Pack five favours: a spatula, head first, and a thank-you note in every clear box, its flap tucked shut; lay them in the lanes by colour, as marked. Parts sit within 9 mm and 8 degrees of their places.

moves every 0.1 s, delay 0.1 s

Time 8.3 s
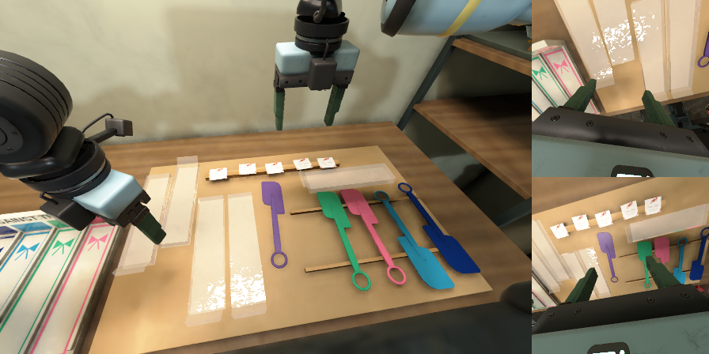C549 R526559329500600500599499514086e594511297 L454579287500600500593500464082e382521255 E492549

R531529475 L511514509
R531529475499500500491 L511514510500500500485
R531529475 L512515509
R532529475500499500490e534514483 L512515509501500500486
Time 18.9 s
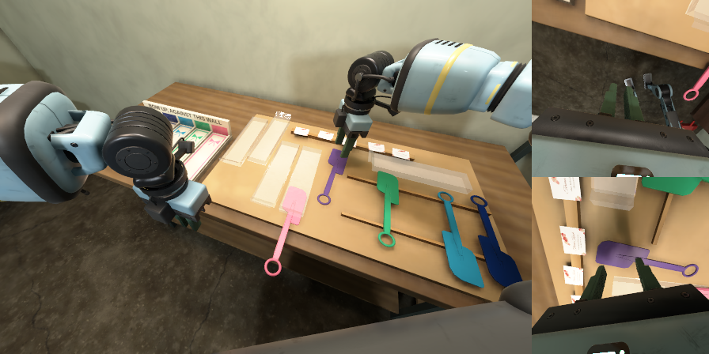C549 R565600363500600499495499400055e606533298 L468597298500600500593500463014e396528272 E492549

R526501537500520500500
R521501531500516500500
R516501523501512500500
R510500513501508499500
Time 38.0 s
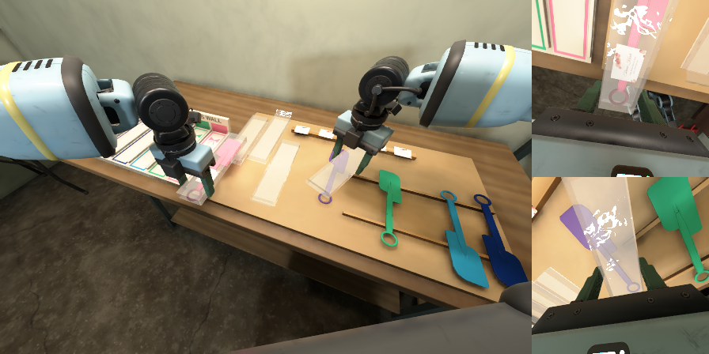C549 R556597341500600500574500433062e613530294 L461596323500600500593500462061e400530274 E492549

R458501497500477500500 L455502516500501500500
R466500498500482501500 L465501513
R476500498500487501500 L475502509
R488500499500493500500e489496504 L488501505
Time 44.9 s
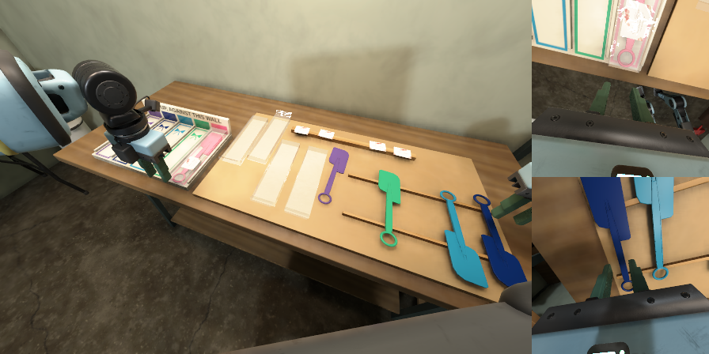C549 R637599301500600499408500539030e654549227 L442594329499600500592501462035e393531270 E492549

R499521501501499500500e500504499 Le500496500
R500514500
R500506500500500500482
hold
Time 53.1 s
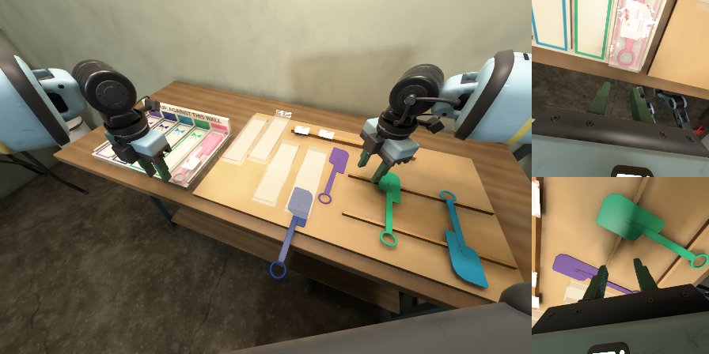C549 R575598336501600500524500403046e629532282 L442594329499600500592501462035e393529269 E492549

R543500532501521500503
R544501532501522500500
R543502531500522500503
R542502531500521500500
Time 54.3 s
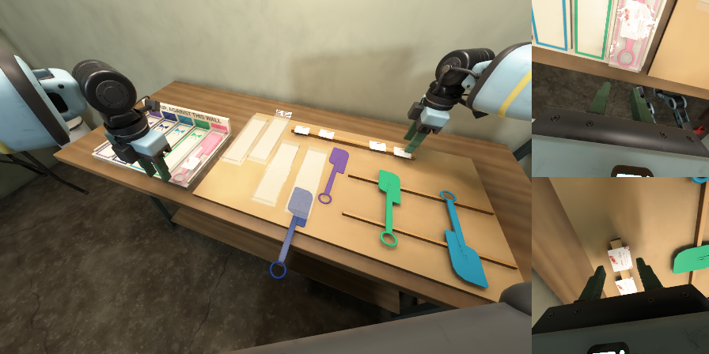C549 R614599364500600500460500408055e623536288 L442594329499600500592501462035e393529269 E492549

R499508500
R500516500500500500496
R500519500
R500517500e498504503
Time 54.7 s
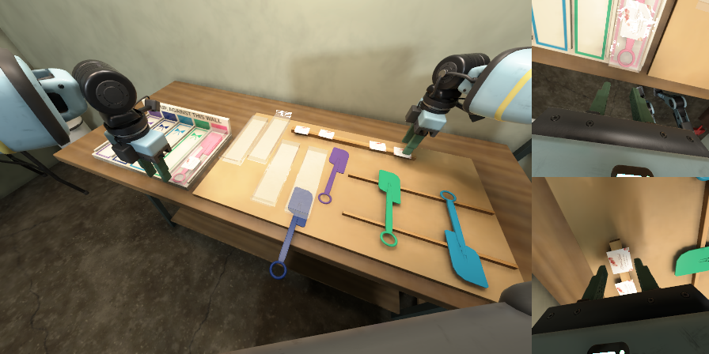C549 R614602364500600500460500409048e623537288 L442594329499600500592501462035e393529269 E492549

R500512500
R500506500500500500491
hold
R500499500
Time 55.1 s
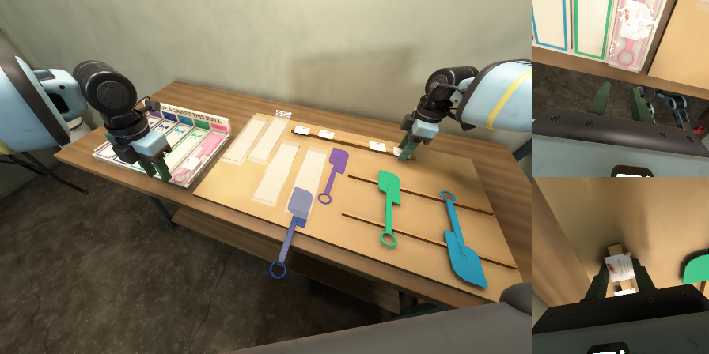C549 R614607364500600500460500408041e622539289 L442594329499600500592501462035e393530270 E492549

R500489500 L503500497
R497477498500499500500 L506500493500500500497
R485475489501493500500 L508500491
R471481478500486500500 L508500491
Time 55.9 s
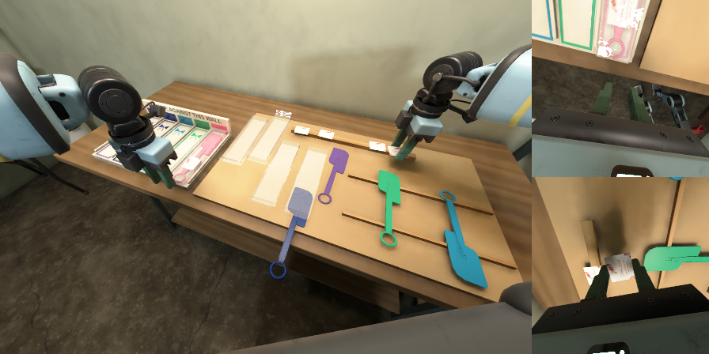C549 R599598353501600500484500401041e629533282 L447594323499600501592501462029e393529269 E492549

R456502467499479500500e502496497 L514501484
R456502468499479501500e498496501 L514500484500500499495
R456503467499479501500 L515501483
R456501467500479500500 L514500484
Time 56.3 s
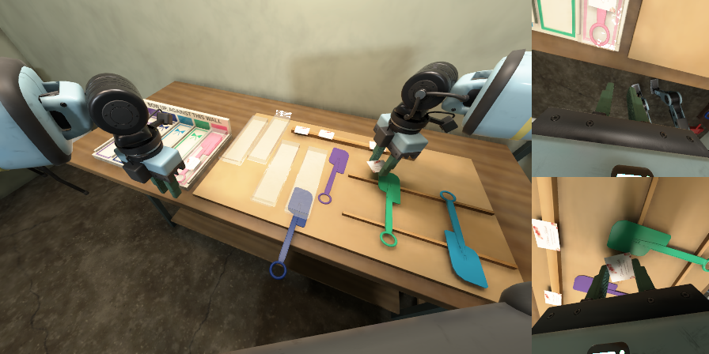C549 R580598338500600500515500401041e630531281 L453594317499600501592501462024e392529269 E492549

R456501468500479500500 L515500484
R457503468499479500500 L514501484500500500495
R456503467499479500500 L514501484e505496503
R456502467500479501500 L514501485e505495503
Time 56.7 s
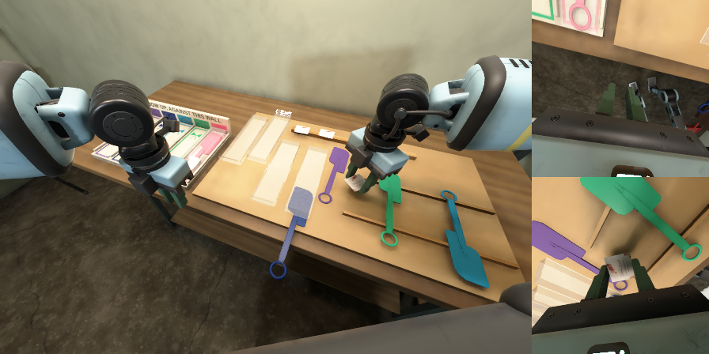C549 R561599324501600500545499411041e625530285 L459594309500600501592501462019e393528269 E492549

R456501467500479501500 L514501485
R457502467499479500500 L513502485499500500496
R456502468499479500500e466496520 L512501486
R456502468500480500500e464493519 L510500488
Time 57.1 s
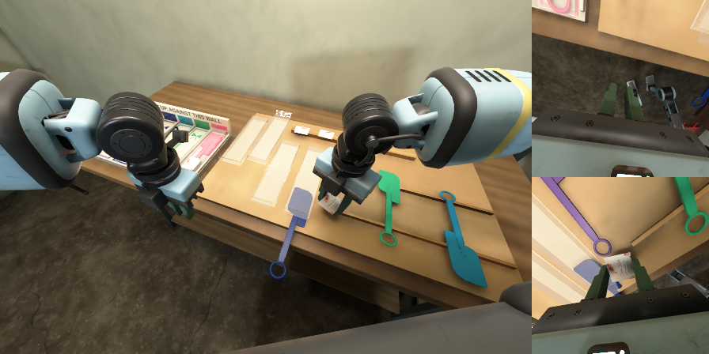C549 R542600310501600500571499429041e615529292 L465595303500600501592501462015e395527271 E492549

R457502468500480500500 L509500490
R460501469500481500500 L507500492
R468501475499484501500 L507501493
R477501483499489501500 L506500494
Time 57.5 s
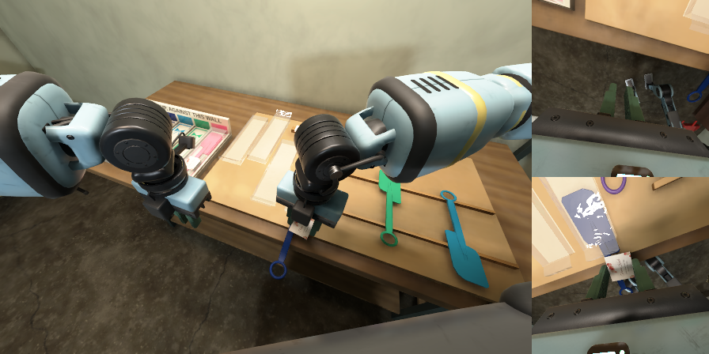C549 R522600295501600500590499456041e595527301 L469595298500600500592500462015e397527272 E492549

R488501491 L504500496
R496500497500498500500
R500500500
hold
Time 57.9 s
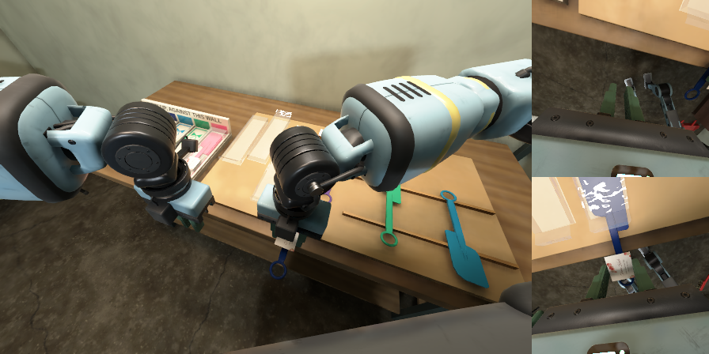C549 R518601292501600499593499463041e592527302 L470595297500600500592500462015e398527272 E492549

hold
hold
R502508504502500500500
R503516506503500499500
R503519505e497506502
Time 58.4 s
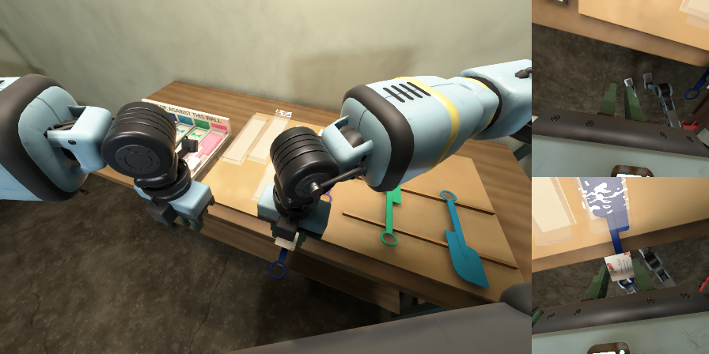C549 R518602293501600501593500463041e592528302 L470595297500600500592500462015e397527272 E492549

R501516502501500499500
R500511500501500500500
R500507499500500500506
R500502500
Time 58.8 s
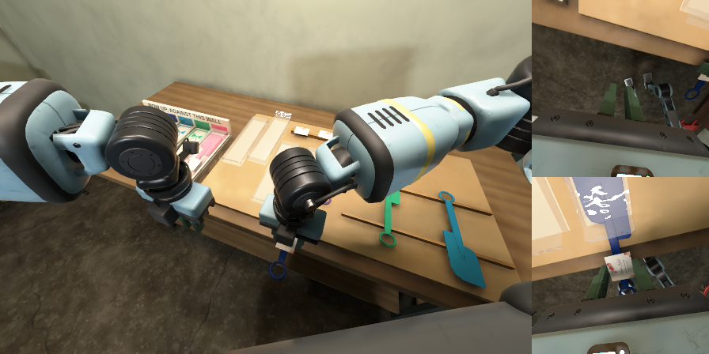C549 R519610294502600503593499463041e591532304 L470596297500600500592500462015e398527272 E492549

hold
hold
hold
hold
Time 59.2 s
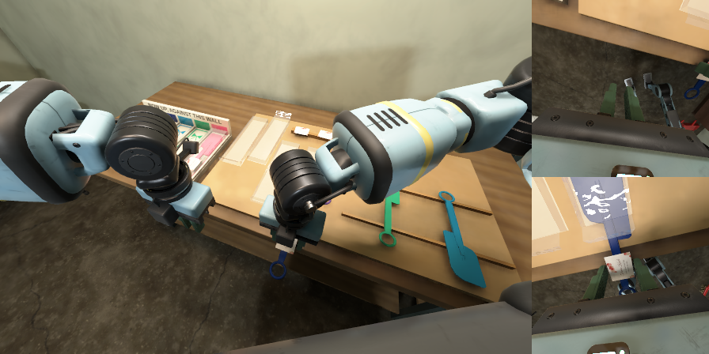C549 R519610294502600502593499463047e591532304 L470596297500600500592500462015e398527272 E492549

hold
hold
hold
R500488500 L504501497
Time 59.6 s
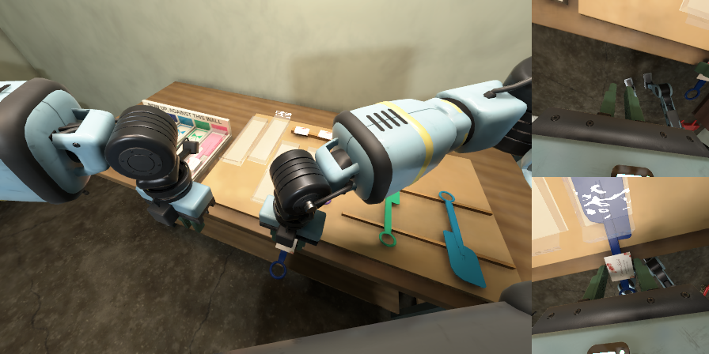C549 R519610294502600502593499463047e591532304 L470596297500600500592500462015e398527272 E492549

R501475502501500500500 L508501493
R505470513503500499500 L510501492
R511472527504500498497 L510502492
R516483541505500498500 L512503491
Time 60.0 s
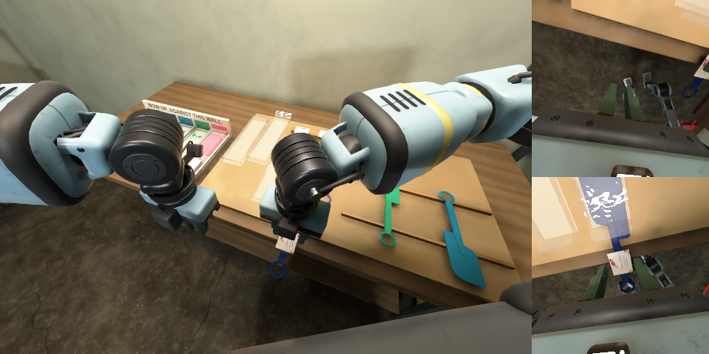C549 R520601298503600505593500463047e594526302 L473597294500600500592500462015e400527274 E492549

R520495550507500497500e514495494 L515503489
R522502553509500496500e511498495 L517503487e512498508
R521502553509500497500e508501497 L517503487
R521501554509500497500e506502498 L518503487
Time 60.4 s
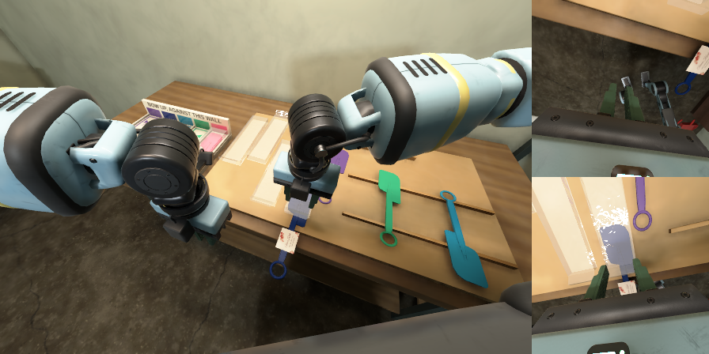C549 R528597315506599514593499463044e598524299 L479597290500600500592500462015e404526276 E492549

R521502553509500497496e504503499 L518504486
R521502553509500497500e502504500 L517504486
R521500553509500497500e500504501 L517503487
R521501552508500497500e498505502 L516503488
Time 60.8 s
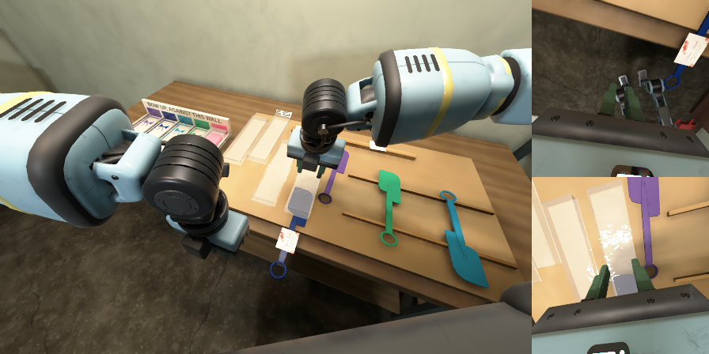C549 R537598338511596526593500463040e601525299 L486598284500600500592500462015e411526280 E492549

R520501552508500497497 L515502489
R520502551508500497500 L512502491
R519502548508500497500 L509502493
R515501539507500497500 L508502494
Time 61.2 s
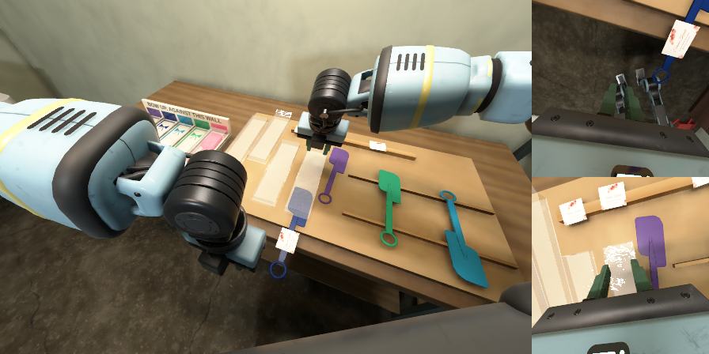C549 R546598361515592536593500463037e600528300 L493599279500600500592500462015e417526282 E492549

R510501527505500498500 L507501494
R505500514 L505500496
hold
R499500500501500500500
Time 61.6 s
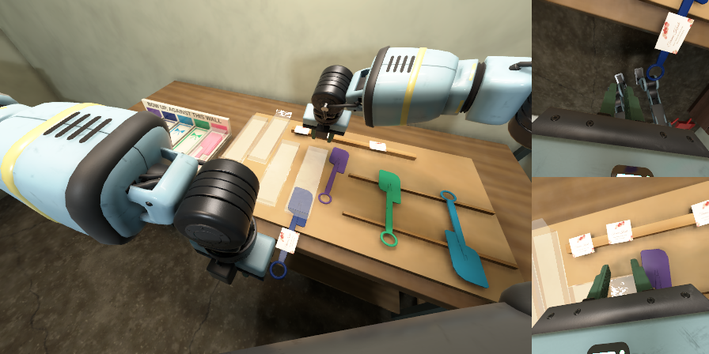C549 R551599373518589542593499463037e598530301 L495600276500600500592500462015e420526284 E492549

hold
hold
R500508500 L519505490
R500516500 L537511482
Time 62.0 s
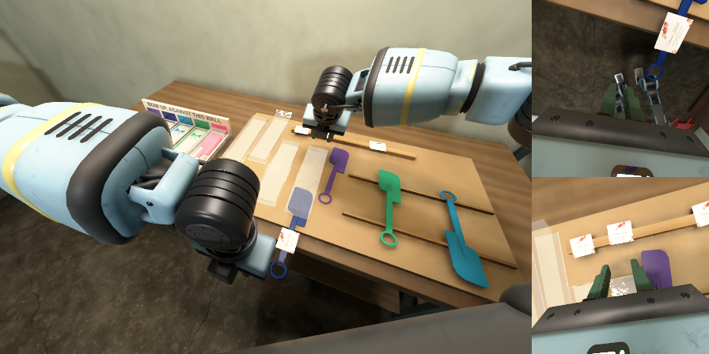C549 R551599373518588543593500463037e598530301 L496600276500600500592500462015e423527285 E492549

R500520499 L538518484501501500500
R499516499 L526522493
R497509497 L513518499
R498504496 L505511504
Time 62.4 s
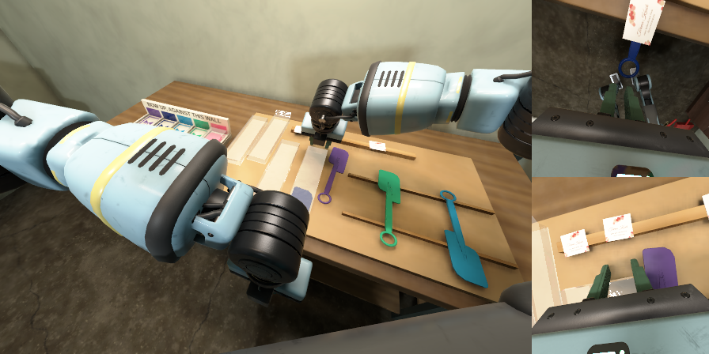C549 R550605373518588543593500463037e597533302 L509606271500600501592500461015e436531288 E492549

R499501496 L503505506501500499500e503501500
R499501496 L502502506503500498500e502496499
R498500495 L503500508506500497500e501496499
R497501493 L504500511509500497500
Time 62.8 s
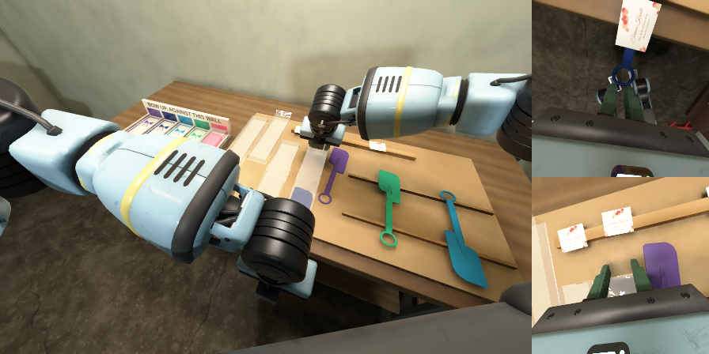C549 R550607371518588543593500463037e597534302 L511610273502600503592500461015e438532288 E492549

R497501491 L505499514511500496500
R496501489 L506499516513500494500
R496501488 L507500518515500494500
R495501489e500496499 L507500519516500494500
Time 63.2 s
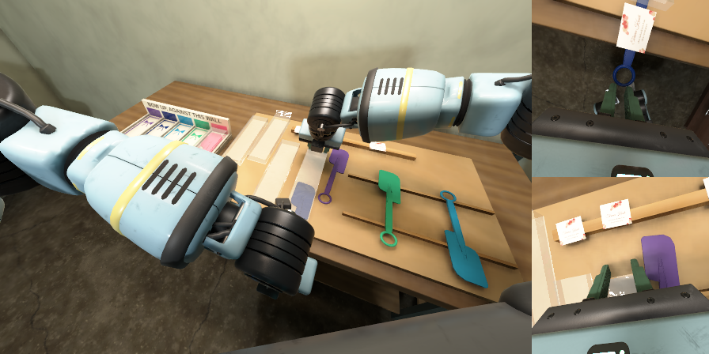C549 R548607368518588543593500463037e598533301 L513609278508598518592499461015e438530288 E492549

R495501488e500495500 L507500520516500494500
R495500488 L507500519515500494500
R496500489 L507499518515500494500
R496500489 L507499518514500494500
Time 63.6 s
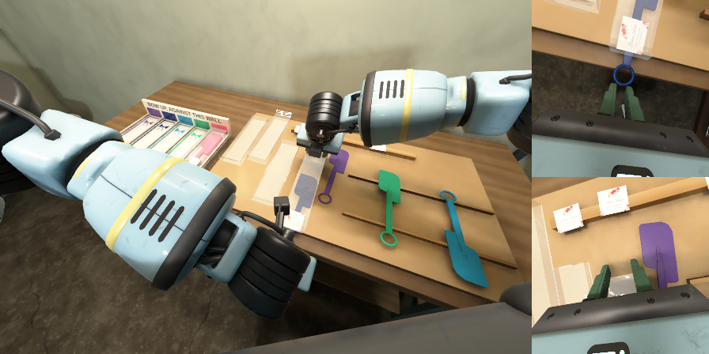C549 R546607363518588543593500463037e598531301 L517609286517590540592500461015e439530288 E492549

R496500491 L506499516512500495500
R496501492 L505500513511500495500e506503500
R497500494 L504500510508500496500e505502500
R498501496 L502500505504500498500e502503500
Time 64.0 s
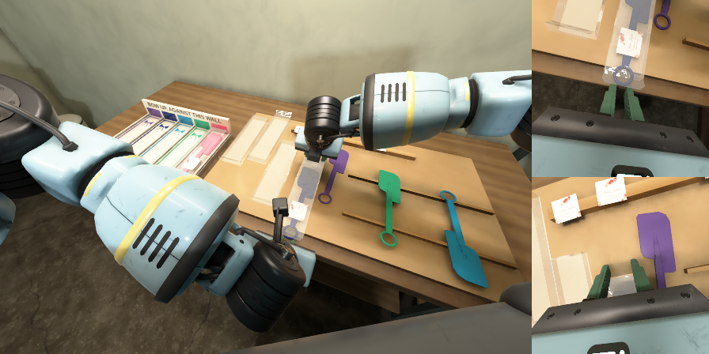C549 R545607358518588543593500463037e599531301 L520610294525579557592499461015e441533289 E492549

R500501498 L498498495496500502500
L494495486488500505500
L492491481483500507500
R500500500 L493484483482500508500
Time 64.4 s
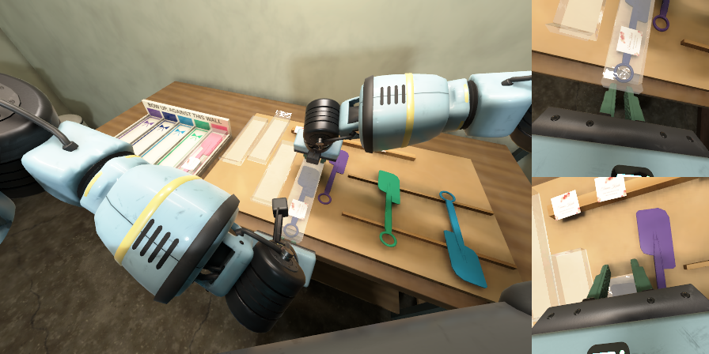C549 R544607357518588543593500463037e599531301 L518608290521585549592499461015e439530288 E492549

L496478490482500508500e496478495
L499475498482500507500e496480495
L503481506483500506500
L505489511485500506500
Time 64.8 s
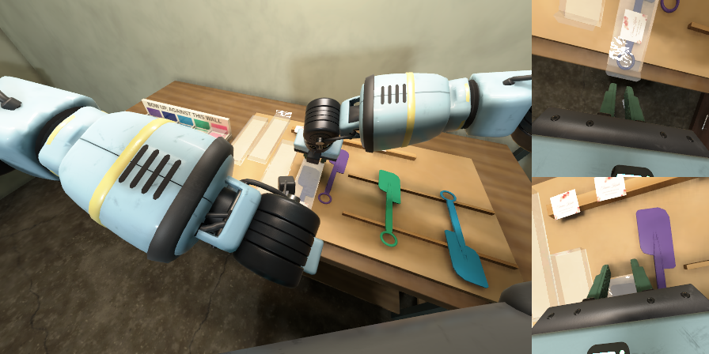C549 R544607357518588543593500463037e599531301 L517599288511596526592500461015e438522286 E492549

L505499512490500504500
L505505510495500502500
L502513505497500501500
L500518500498500501500
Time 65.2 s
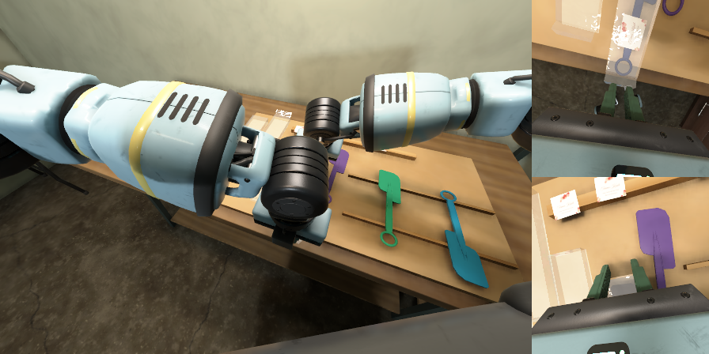C549 R544607357518588543593500463037e599531301 L519598292506599514592500461015e440524287 E492549

L499520498497500501500
L499520499497500501500e505510502
R499500499 L499517500497500501500
R499500497 L500512500498500501500
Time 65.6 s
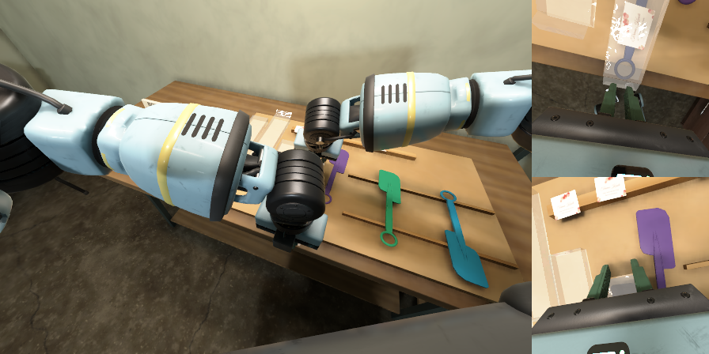C549 R544607357518588543593500463037e599531301 L519607291504600509592500461015e442530288 E492549

R497500493 L500507500
R496500490
R496501490 L500500500500500500500
R495501489
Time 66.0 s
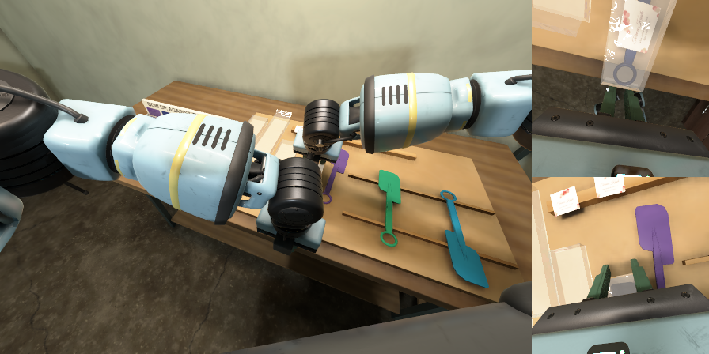C549 R544606355518588544593500463037e599530301 L518610291503600507592500461015e442531289 E492549

R496501490
R496501491
R496502492
hold
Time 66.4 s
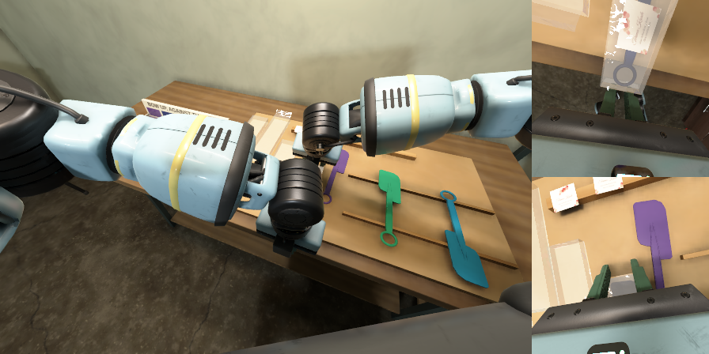C549 R543606353518588544593500462037e599530301 L518610290502600505592500461015e442532289 E492549

hold
R499500499 L498497498501499499500
R501497504 L496495490500499500506
R502487506 L496492490499500500500
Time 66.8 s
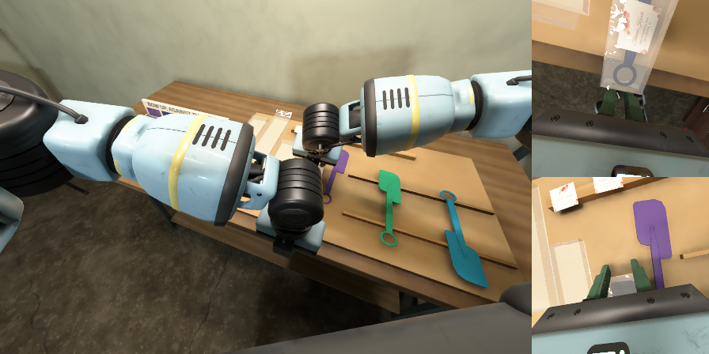C549 R543606353518588544593500463037e599530301 L518609289503600505592500461015e442531289 E492549

R503478502499500501500 L499489495499501500509
R512476490496500502500 L500487499498500501500
R522480478493501503500e527486485 L500488500498500501513
R529489468490501504500 L502489504498500501500
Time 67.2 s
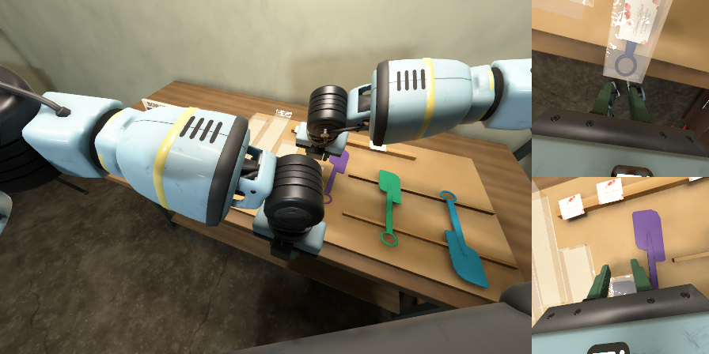C549 R545599353517590541593500463037e603527298 L517605287502600503592500461030e441529288 E492549

R533497462488501505500 L504490509499500501515
R535502460488501505500 L505491513499500501500
R535502460488501505497 L506492515499500500513
R535502460487500505497 L506493515
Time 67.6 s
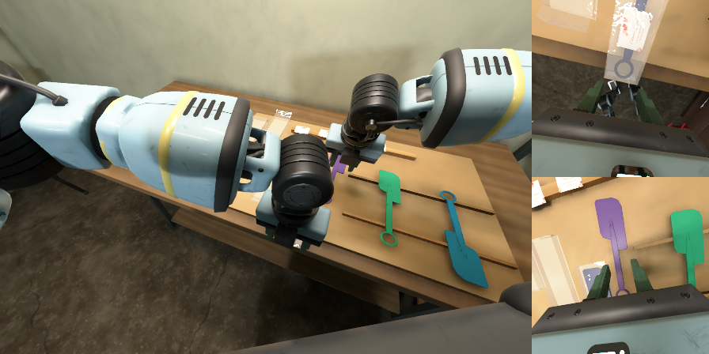C549 R559596337511596527592500461037e619526289 L518601290500600501592500461057e442528288 E492549

R535501460487500505500e536507466 L506494514500500500507e507497500
R534501460488501504500e533507465 L505496512e508498500
R532501463489501504500 L504498510500500500507e507499500
R525501471491501503500 L504499509
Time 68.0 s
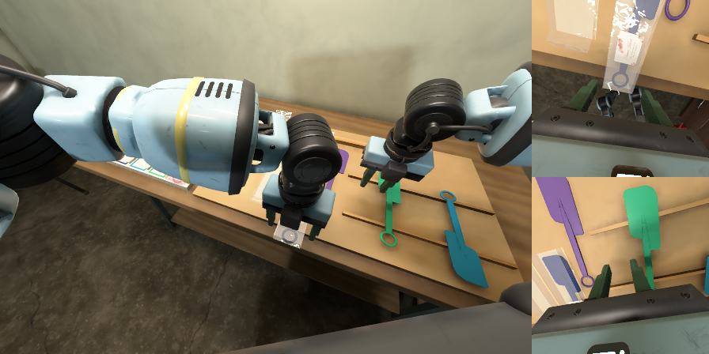C549 R573597320504600509592500461034e635529274 L521598296500600501592500461077e444528288 E492549

R518501480493501502500 L503498509
R509501489496500501500 L502499506
hold
R500500500 L500500500
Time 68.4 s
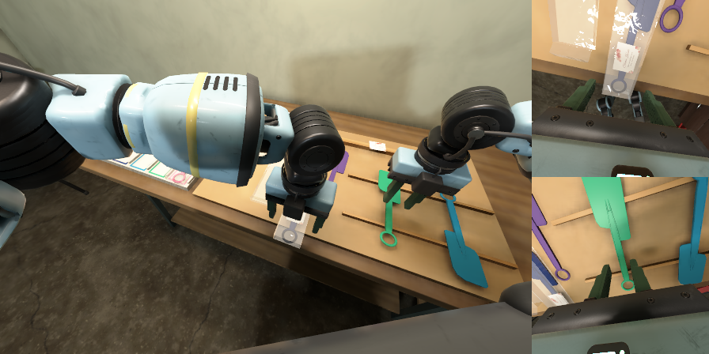C549 R581597311499600499592500460034e642533265 L522598300500600501592500461084e446528288 E492549

hold
R500502500500500500496 L500502500500500500494
R500510500 L500510501
R501520500500500500496 L500519501500500500488
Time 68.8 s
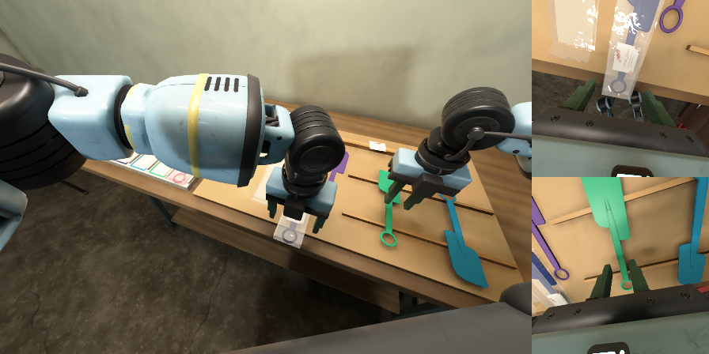C549 R581598311500600499592500460030e642533265 L522599300500600501592500461078e446528288 E492549

R501523501 L500523501
R500521501 L500520501
R500514500 L499514501
R500507500 L500507500
